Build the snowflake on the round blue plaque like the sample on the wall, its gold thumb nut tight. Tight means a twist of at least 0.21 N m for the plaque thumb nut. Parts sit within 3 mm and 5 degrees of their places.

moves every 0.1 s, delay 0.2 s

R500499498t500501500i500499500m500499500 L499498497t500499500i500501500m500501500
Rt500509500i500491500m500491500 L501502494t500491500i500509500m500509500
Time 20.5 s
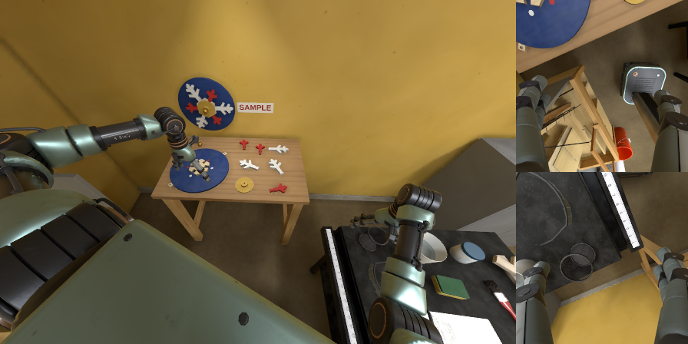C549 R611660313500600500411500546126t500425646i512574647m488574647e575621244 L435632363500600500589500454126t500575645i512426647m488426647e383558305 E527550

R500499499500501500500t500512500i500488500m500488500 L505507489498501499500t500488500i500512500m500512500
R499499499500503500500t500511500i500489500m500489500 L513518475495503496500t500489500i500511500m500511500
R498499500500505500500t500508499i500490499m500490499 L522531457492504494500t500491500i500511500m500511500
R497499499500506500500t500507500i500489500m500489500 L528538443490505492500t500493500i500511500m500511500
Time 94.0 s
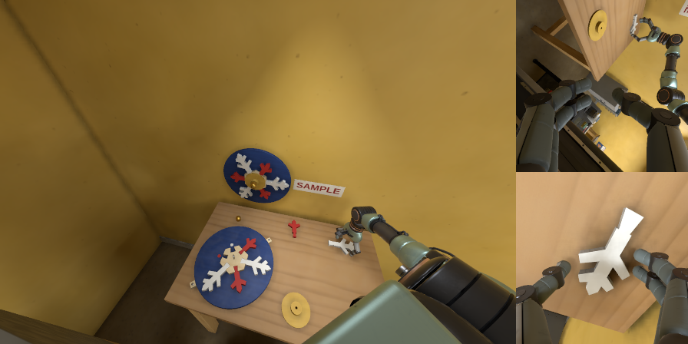C539 R608703359500600500474500597077t500452646i512546646m488547647e606608288 L481650248578553533531421553025t500521645i512480647m488480647e471613158 E474539

R499506499t500510500i500489500m500490500
Rt500511500i500488500m500488500
Rt500501500i500499500m500499500
Rt500505499i500497500m500495500
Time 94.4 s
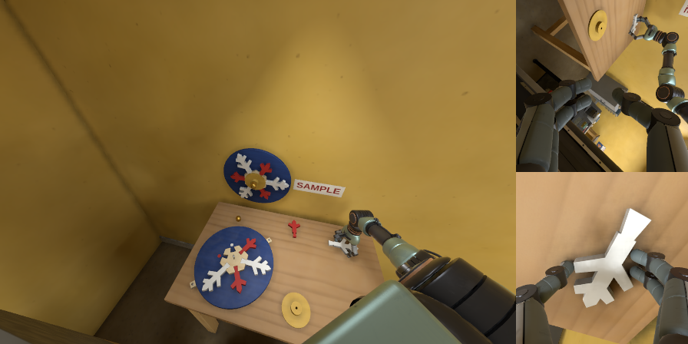C539 R608708359500600500474500597065t500459646i512540646m488542647e601611289 L481650248578553533531421553025t500521645i512480647m488480647e471613158 E474539

Rt500511498i500493499m500491499
R500499499t500516497i500488498m500488498
R499493498m500487498
R498485499499499500500t500516497i500486498m500485498
R491475501500495500500
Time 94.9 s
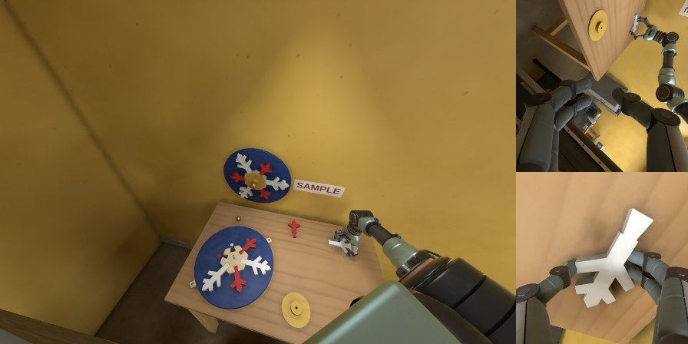C539 R608708359500600501474500597059t500462645i512538646m488539647e601611289 L482650248578553533531421553025t500521645i512480647m488480647e471613158 E474539

R481468502500489500500
R464467505500479500500
R449471507500470500500
R439481508500466500500
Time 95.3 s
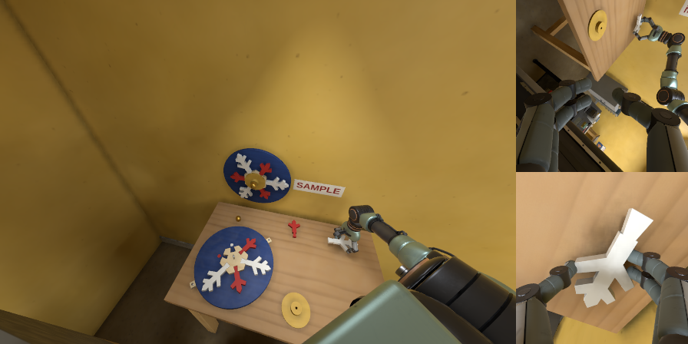C539 R604699359500600500466500594058t500462645i512537646m488538646e606607287 L481650248578553533531421553025t500521645i512480647m488480647e471613158 E474539

R435490510499463500500
R433496511499462501500
R435498510500462501500
R433499509500461500500
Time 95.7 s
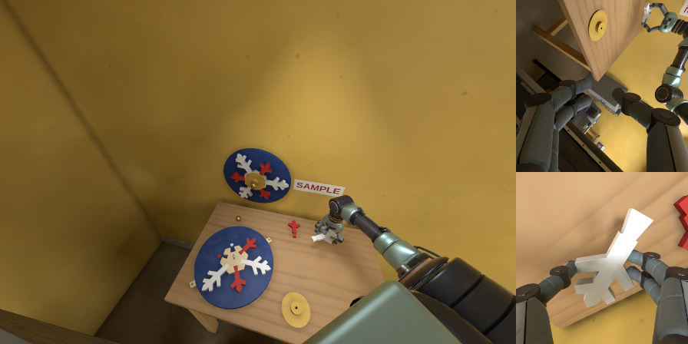C539 R580690363500600500426500567058t500462645i512537646m488538646e599613288 L481650248578553533531421553025t500521645i512480647m488480647e471613158 E474539

R435499509500463500500
R435499509501463500500
R437499509501463500500
R440499508500465500500
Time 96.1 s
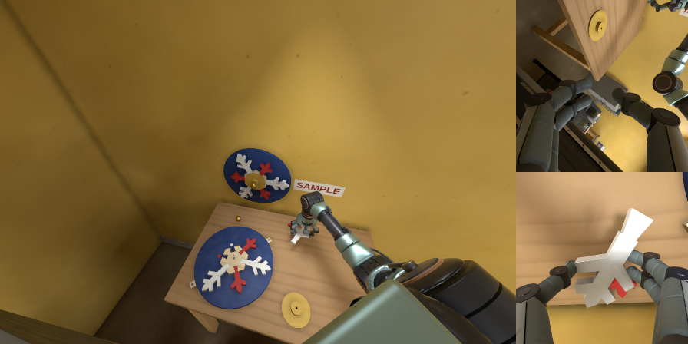C539 R552690368500600499401500517058t500462645i512537646m488538646e577624293 L482650248578553533531421553025t500521645i512480647m488480647e471613158 E474539

R449498507500470500500
R467499504500480500500
R483499501501489500500
R495499499
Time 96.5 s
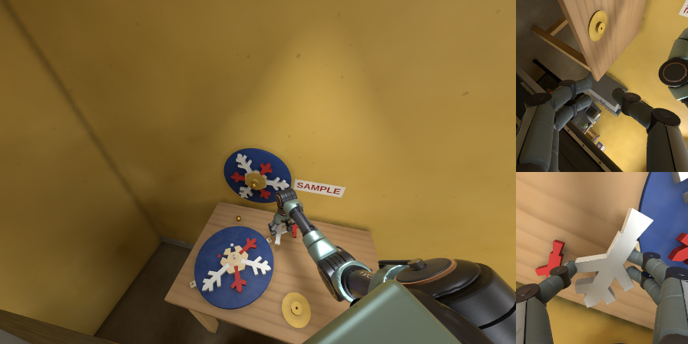C539 R528690371500600499405500468058t500462645i512537646m488538646e555626297 L482650248578553533531421553025t500521645i512480647m488480647e472613158 E474539

R500499499500499501500
hold
hold
hold
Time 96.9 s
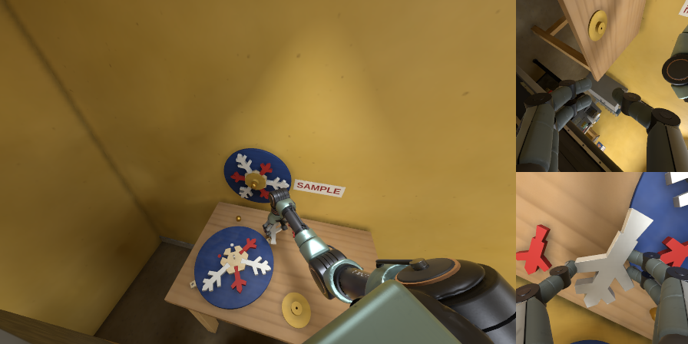C539 R523690372500600500409500459058t500462645i512537646m488538646e551626298 L482650248579553533531421553025t500521645i512480647m488480647e472613158 E474539

hold
B500500504
B500500516
B500500533
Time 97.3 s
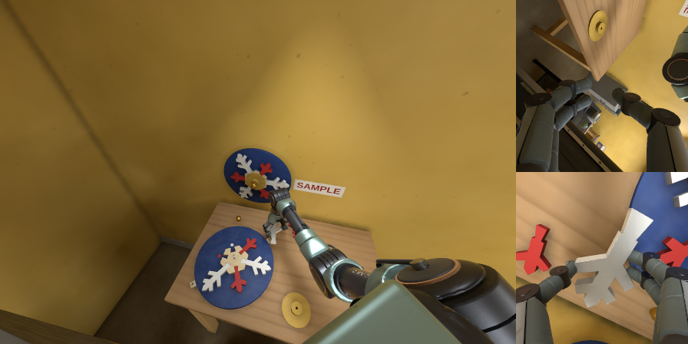C539 R523690372500600500409500458058t500462645i512537646m488538646e551625298 L482650248579553533531421553025t500521645i512480647m488480647e471613158 E474539

B500500550
B501500560
B501500567
B501500567
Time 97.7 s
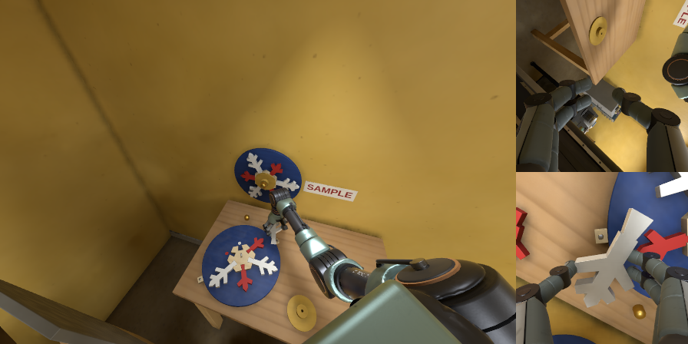C539 R523690372499600500409499459058t500462645i512537646m488538646e551625298 L481650248578553533531421553025t500521645i512480647m488480647e471613158 E474539

B500499563
B500499551
B500500538
B500500520
